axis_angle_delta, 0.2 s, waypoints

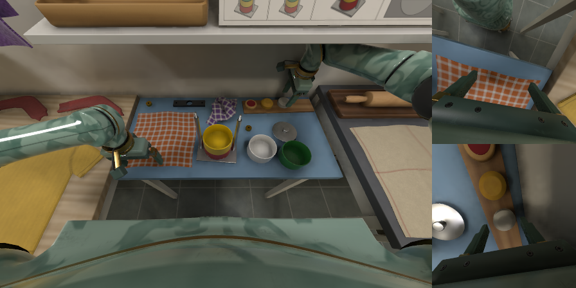R 634 -311 59, 10 1 -99, 99 -1 10, 67. L 345 249 45, -1 0 -100, -5 100 0, 110. Base. Camera 161 0 505, 48 0 -88, -1 -100 0

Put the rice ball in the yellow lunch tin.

right position: 0.1 -0.1 -0.4; rotation: -0.51 -0.34 -0.79 0.4
left position: 0.0 0.0 0.0; rotation: 0.31 -0.80 -0.52 0.6
base: 0.0 0.0 0.0
